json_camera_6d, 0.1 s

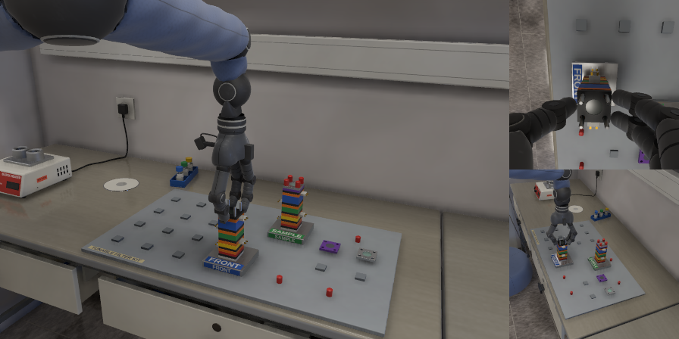R -52 85 934, -2 94 34, 42 -30 86, 44, tips 0 -34 177, 15 32 179, -15 33 178. Base. Camera 552, 2 -94 -34
{"arm": {"position": [-0.052, 0.085, 0.934], "rotation": [-0.908, -0.165, 0.384, 0.418, -0.302, 0.857], "gripper": 0.044, "thumb": [0.000, -0.034, 0.177], "index": [0.015, 0.032, 0.179], "middle": [-0.015, 0.033, 0.178]}, "base": [0.000, 0.000, 0.000]}

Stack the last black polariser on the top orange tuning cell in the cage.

{"arm": {"position": [-0.052, 0.085, 0.934], "rotation": [-0.908, -0.165, 0.384, 0.417, -0.302, 0.857], "gripper": 0.053, "thumb": [0.000, -0.040, 0.177], "index": [0.015, 0.039, 0.179], "middle": [-0.015, 0.039, 0.178]}, "base": [0.000, 0.000, 0.000]}
